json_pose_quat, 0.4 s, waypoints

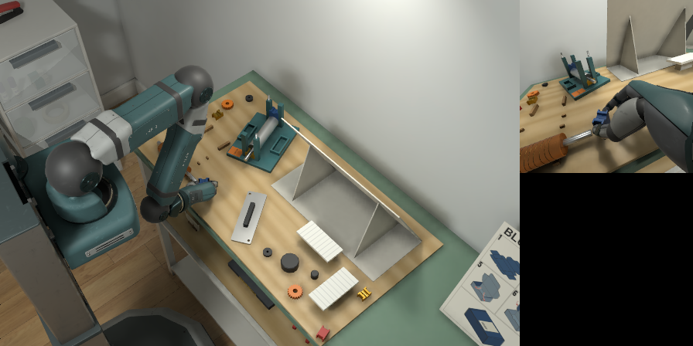R 398 126 41, 40 66 -64, 86 -52 0, 15, tips 15 25 125, 15 68 125, 6 44 70. Base. Camera -35 -896 1467, 32 53 -78, 84 -55 -2
{"arm": {"position": [0.398, 0.126, 0.041], "rotation": [0.209, -0.788, -0.445, -0.372], "gripper": 0.015, "thumb": [0.015, 0.025, 0.125], "index": [0.015, 0.068, 0.125], "middle": [0.006, 0.044, 0.070]}, "base": [0.000, 0.000, 0.000]}

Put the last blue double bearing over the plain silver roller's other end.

{"arm": {"position": [0.398, 0.126, 0.045], "rotation": [0.207, -0.789, -0.445, -0.369], "gripper": 0.019, "thumb": [0.015, 0.023, 0.125], "index": [0.015, 0.070, 0.125], "middle": [0.006, 0.043, 0.074]}}
